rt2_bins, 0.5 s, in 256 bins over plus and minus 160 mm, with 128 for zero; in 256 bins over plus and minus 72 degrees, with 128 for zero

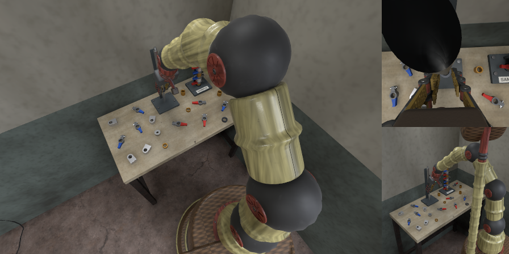R 680 149 842, 41 13 -90, 29 -96 0, 27. Base. Camera 42 176 1501, 51 -13 -85, -25 -97 0

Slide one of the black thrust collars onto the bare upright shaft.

0 129 128 76 128 128 128 221 128 128 128
